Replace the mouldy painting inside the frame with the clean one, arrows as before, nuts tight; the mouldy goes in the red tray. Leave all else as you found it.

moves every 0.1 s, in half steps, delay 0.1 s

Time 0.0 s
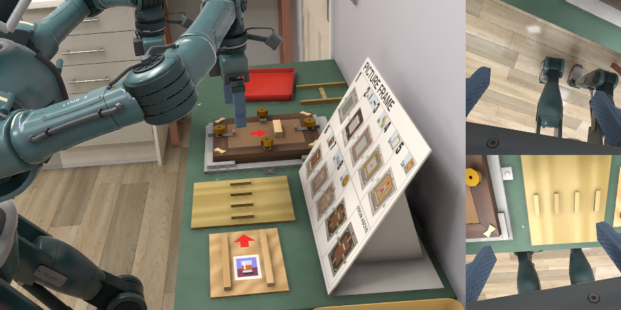C527 R491622529501600501518501402110e467579458 L446630593500600501518501402110e399587649

hold
B501502499
B504506497
B508511495
B512517492
B515522490
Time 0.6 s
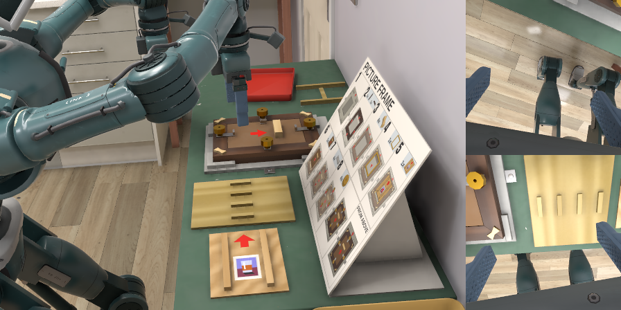C527 R493622532501600501516501401110e469579461 L449630596500600501517501401110e403587654

B518527488
B521530486
B523533484
B524535483
B525536483
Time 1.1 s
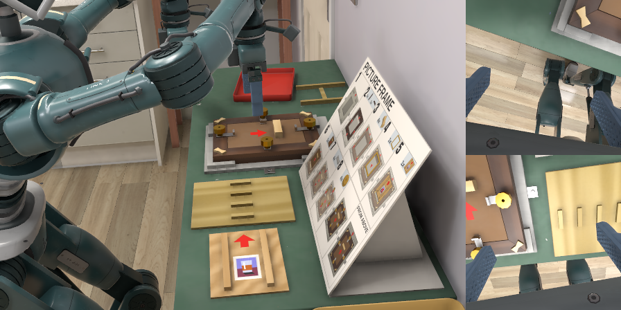C527 R502622543501600501511501401110e474579474 L462630610500600501511501401110e419587670

B525535483
B524534484
B522533485
B521530486
B518526487
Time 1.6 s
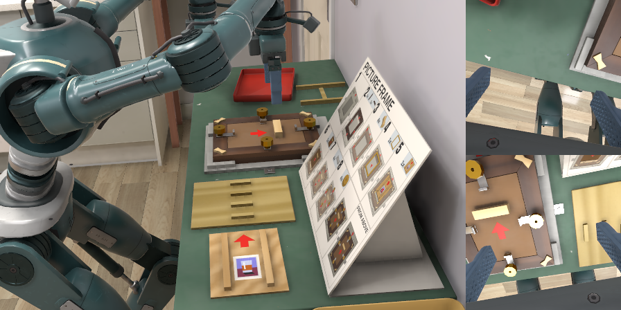C527 R513622556501600501505501400110e481579488 L476630625500600501505501400110e437587687

B515522489
B512518492
B509512495
B504506497
hold
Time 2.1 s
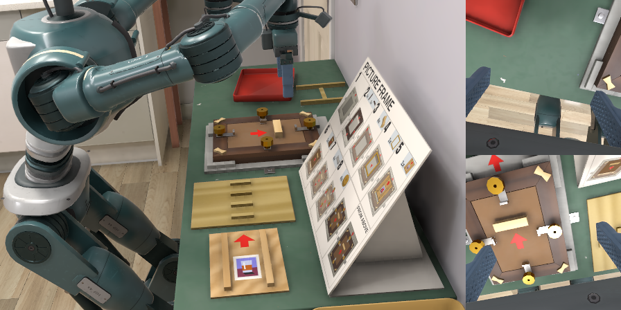C527 R518622561500600501502501400110e484579494 L484630631500600501503501400110e446587694

hold
hold
hold
R494510499500506500460 L500500517
R486524498500512500460 L499500537
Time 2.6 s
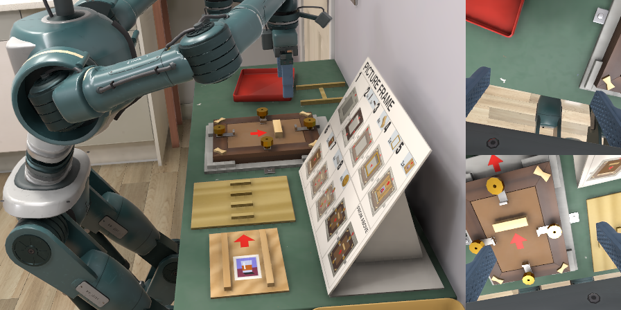C527 R518622561501600501501501400107e484579494 L483630632500600501502501400110e445587695

R474548494498524501460 L499500567
R464568491498534501460 L500500586
R461576491500538500461 L499500574
R461572491500538500500 L499500550
R473554492500530500500 L500500524
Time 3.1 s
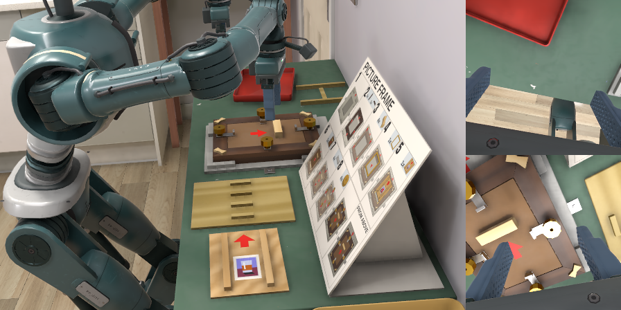C527 R509639559500600500472500404062e484586487 L483630650500600500503500400110e432593701

R482534495498518501500
R492516499
R497504500500502500500
hold
hold
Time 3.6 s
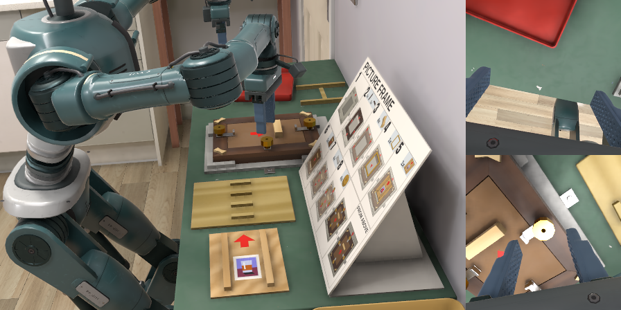C527 R507644558500600500463500407050e484587486 L483630651499600501503501400110e432593701

R500512500500500500489
R500524500
R500534500
R500536500
R500534500
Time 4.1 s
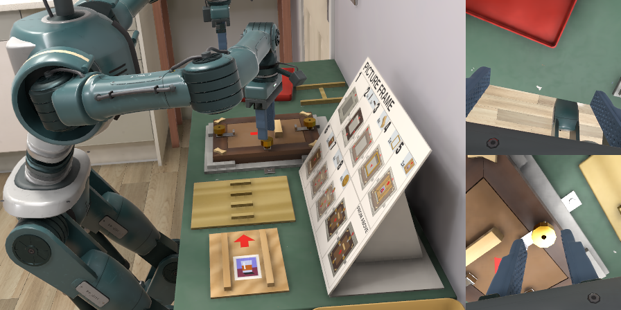C527 R507650558500600500463500407039e484590486 L483630650499600501503501400110e432593701

R500524500500500500477
R500512500
hold
hold
R500502500500496500500
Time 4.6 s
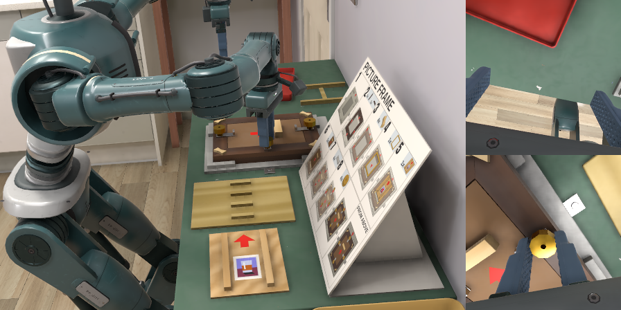C527 R507653558500600500463500407026e484592486 L483630650499600501502501400110e432593701

R500502500501480502500e499496498
R500502500501460502500
R500502500501432502500
R500502500501410502500
R500502500501400502500
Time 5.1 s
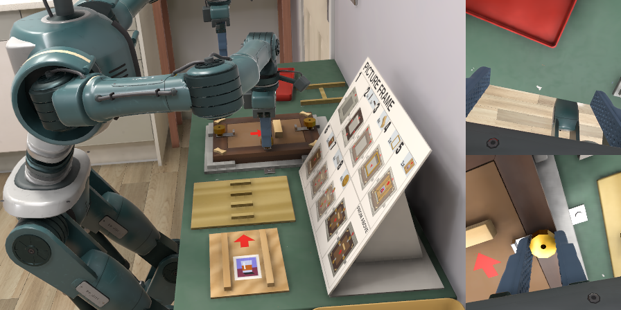C527 R507653558501600500509500400026e484592486 L483630650499600501503501400110e432593701

R500502500501398502500
R500502500501398504500
R500502500501400504500e500500500
R500502500501420504500
R500502500500446503529
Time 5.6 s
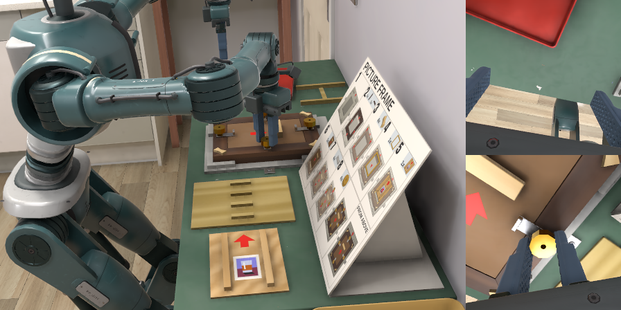C527 R507653558501600500583499444026e484593486 L483630650499600501503501400110e432593701

R500502500500472503500
hold
hold
hold
hold
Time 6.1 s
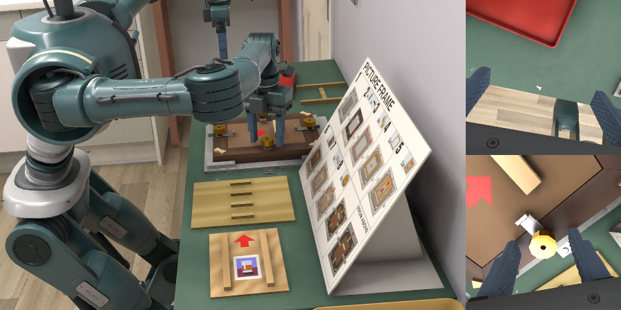C527 R507653558500600500589500455055e485594486 L483630650499600501503501400110e432593701

R500500500500504500500
R500504500500528500500
R500510500500556500500
R500508500500586500500
R500502500499606498500
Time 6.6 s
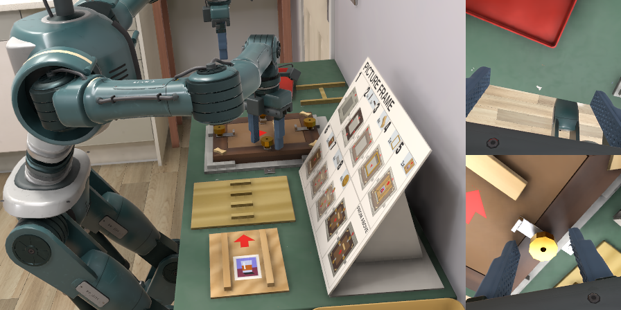C527 R507655558500600500565500424055e485594486 L483630650499600501503501400110e432593701

R500500500499616498500
R500500500499618498500e500488503
R500500500499620498500
R500500500499620498500
R500500500500618500500
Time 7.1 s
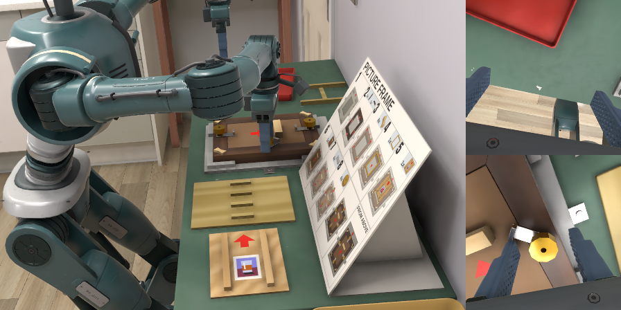C527 R507655558500600499463499407055e485592487 L483630650499600501502501400110e432593701

R500500500502612499500
R500496500499584498500
R500490500499552498500
R505472504500530500500e498478504
R514458510500522500500
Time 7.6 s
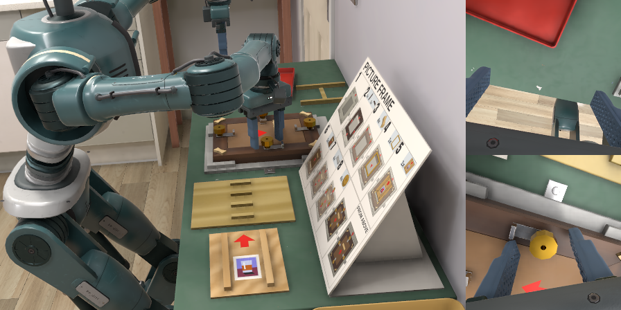C527 R507652558500600500413500451055e484590487 L483630650499600501503501400110e432593701

R540468533500540500500
R569486556500568500484
R591498573499588498500
R598500576499594498500
R578500562499578498500
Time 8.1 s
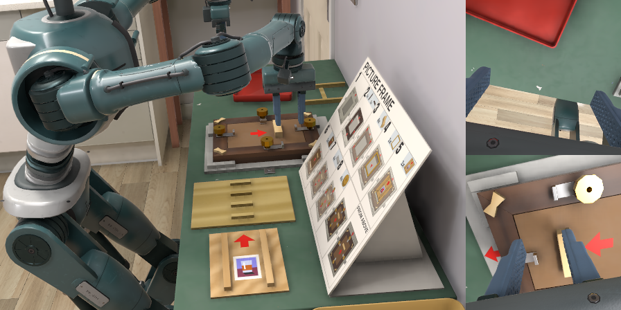C527 R525647573499600500401499512039e488589508 L483630651499600501503501400110e432593701

R553502544500554497500
R528502522500528497500
hold
hold
hold
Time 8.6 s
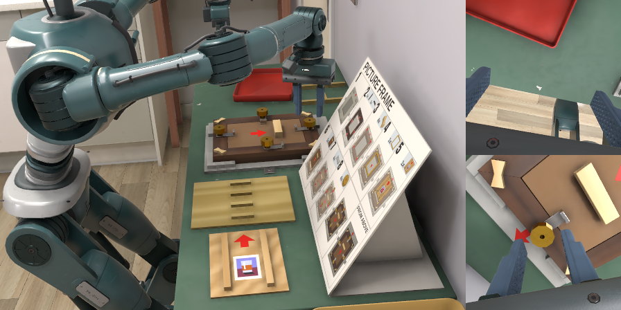C527 R532648579499600500407500537039e489590518 L483630650499600501502501400110e432593701

R502510499
R503522500
R500530500
R500526500500498500477
R500516500
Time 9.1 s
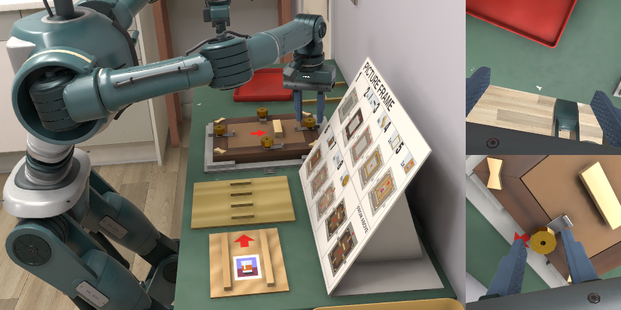C527 R533653579500600500407500536037e489593518 L483630650499600501503501400110e432593701

hold
hold
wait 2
R500500500500498500500
R500500500500482500500
R500500500500460500500
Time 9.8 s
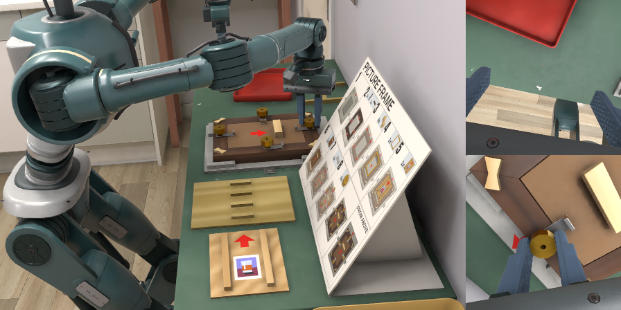C527 R533654579500600500406500534026e489593518 L483630650499600501503501400110e432593701

R500500500500432500500
R500500500500410500500
R500500500501400502500
R500500500501398502500
R500500500501398502500
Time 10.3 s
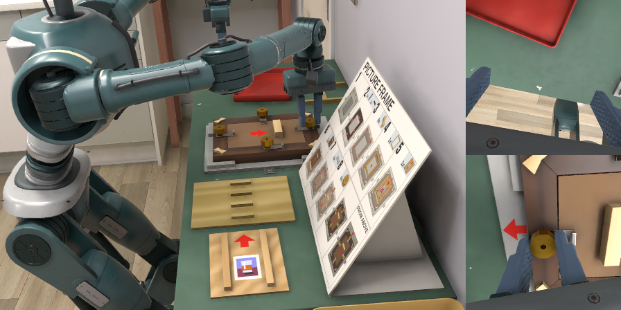C527 R533653579500600500407500463026e489595517 L483630650499600501503501400110e432593701

R500500500501402502500
R500500500501422502500
R500500500501446502529
R500500500500470500500
hold
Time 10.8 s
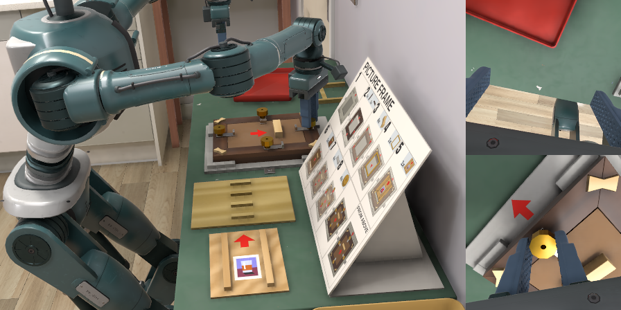C527 R533653579500600500453500412035e489596517 L483630650499600501503501400110e432593701

hold
hold
hold
R500502500500504500500
R500506500500526500500
